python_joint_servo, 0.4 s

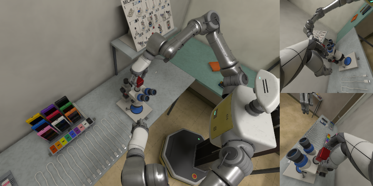R joints 122 52 -95 100 117 -46 8, 640 6 363, 4 -1 -100, 49 87 1, 41, tips 14 22 134, 26 78 135, 7 79 135, -11 45 62. L joints 37 61 12 117 117 -81 -40, 547 279 339, 37 -40 -84, 6 91 -41, 48, tips 13 -19 134, 25 -83 135, 7 -83 135, -11 -44 71. Torso joints 679. Base. Camera 501 491 995, 13 -54 -83, -94 -34 7
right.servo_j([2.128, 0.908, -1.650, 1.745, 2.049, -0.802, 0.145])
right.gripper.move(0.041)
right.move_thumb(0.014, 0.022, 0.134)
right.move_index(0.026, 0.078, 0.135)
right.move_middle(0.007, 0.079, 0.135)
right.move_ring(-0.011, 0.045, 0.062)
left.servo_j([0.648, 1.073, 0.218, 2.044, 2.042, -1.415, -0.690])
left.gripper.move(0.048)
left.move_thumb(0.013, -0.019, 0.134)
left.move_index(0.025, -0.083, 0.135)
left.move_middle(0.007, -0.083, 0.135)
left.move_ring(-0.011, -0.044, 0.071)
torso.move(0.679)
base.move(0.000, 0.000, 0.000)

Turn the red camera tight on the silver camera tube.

right.servo_j([2.444, 0.779, -2.053, 1.924, 1.614, -0.779, 1.367])
right.gripper.move(0.026)
right.move_thumb(0.015, 0.044, 0.129)
right.move_index(0.025, 0.068, 0.133)
right.move_middle(0.007, 0.068, 0.132)
right.move_ring(-0.011, 0.046, 0.061)
left.servo_j([0.647, 1.072, 0.217, 2.044, 2.040, -1.415, -0.691])
left.gripper.move(0.047)
left.move_thumb(0.013, -0.018, 0.134)
left.move_middle(0.007, -0.082, 0.135)
